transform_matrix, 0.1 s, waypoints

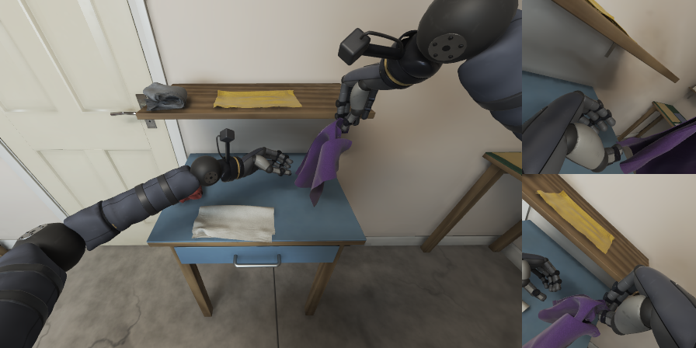R 536 -174 1154, 20 2 -98, 97 14 20, 1, tips 15 37 125, 21 53 126, 4 54 126, -13 47 121, -28 48 109. L 595 -74 994, -14 -94 -30, -99 15 0, 28, tips 15 -25 124, 21 -68 125, 4 -69 125, -13 -69 122, -27 -71 109. Base. Head 0 38. Camera 136 0 1329, 79 0 -62, 0 -100 0
right matrix: -0.141 0.969 0.203 0.536 0.990 0.139 0.023 -0.174 -0.006 0.204 -0.979 1.154; gripper: 0.001; thumb: 0.015 0.037 0.125; index: 0.021 0.053 0.126; middle: 0.004 0.054 0.126; ring: -0.013 0.047 0.121; little: -0.028 0.048 0.109
left matrix: -0.044 -0.989 -0.140 0.595 -0.294 0.147 -0.944 -0.074 0.955 0.000 -0.298 0.994; gripper: 0.028; thumb: 0.015 -0.025 0.124; index: 0.021 -0.068 0.125; middle: 0.004 -0.069 0.125; ring: -0.013 -0.069 0.122; little: -0.027 -0.071 0.109
base: 0.000 0.000 0.000
head: -0.002 0.664

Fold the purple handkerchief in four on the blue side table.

right matrix: -0.142 0.967 0.211 0.536 0.990 0.140 0.025 -0.174 -0.005 0.212 -0.977 1.154; gripper: 0.000; thumb: 0.016 0.052 0.120; index: 0.020 0.045 0.123; middle: 0.004 0.048 0.123; little: -0.028 0.049 0.109
left matrix: -0.035 -0.992 -0.120 0.597 -0.299 0.125 -0.946 -0.082 0.954 0.002 -0.301 0.994; gripper: 0.029; thumb: 0.015 -0.024 0.124; index: 0.021 -0.069 0.125; ring: -0.013 -0.068 0.122
base: 0.000 0.000 0.001
head: 0.000 0.663
